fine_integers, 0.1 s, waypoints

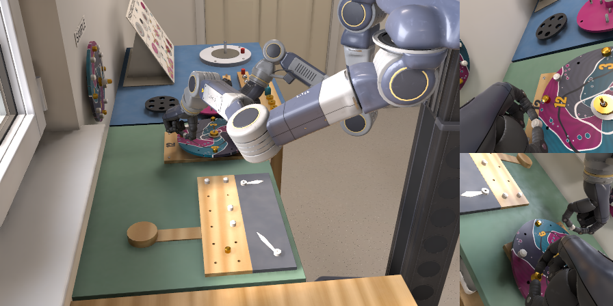R 377 -222 45, 0 0 -100, 79 61 0, 3, tips 17 34 106, 18 58 108, 6 45 63, -10 43 56, -22 42 51. L 550 -155 47, 0 0 -100, -73 68 0, 3, tips 18 -34 106, 19 -58 108, 6 -45 62, -10 -42 56, -22 -41 51. Base. Camera 358 1080 760, 4 -85 -52, -100 -5 -1
37733,-22210,4519,-13821,-28177,24,265,1742,3414,10601,1827,5844,10773,636,4516,6269,-1034,4304,5570,-2178,4159,5076,55031,-15501,4674,12557,-28785,9,268,1785,-3399,10600,1866,-5818,10764,640,-4515,6248,-992,-4202,5616,-2167,-4140,5129,0,0,0

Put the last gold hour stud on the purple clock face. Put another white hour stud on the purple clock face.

37942,-22400,2919,-13673,-28328,14,7,1942,3914,10401,1893,5270,10503,639,4436,6322,-1057,4338,5549,-2135,4155,5072,54831,-15511,3074,12595,-28795,-56,0,1850,-3935,10352,1957,-5258,10511,644,-4442,6331,-946,-4086,5732,-2104,-4058,5192,37,17,0
